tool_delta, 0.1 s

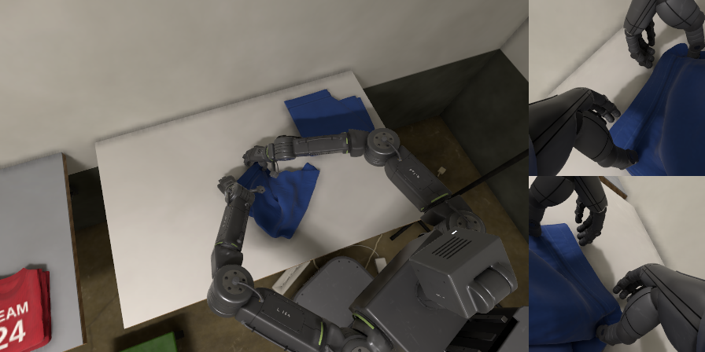R -22 1057 499, -1 100 0, -94 -1 35, 49, tips 13 9 104, 17 70 105, 3 70 105, -11 71 102, -22 70 93. L -102 1058 400, 0 100 0, 51 -1 -86, 51, tips 13 -8 105, 17 -71 105, 3 -71 105, -11 -72 102, -22 -68 93. Base. Camera 1080, 1 92 40, 100 -1 0

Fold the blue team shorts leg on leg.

R501500502500500500499t500501500i500500500m500500500r500500500l499503499 L500499502500500500501t500501500i500500500m500500500r500500500l499495499
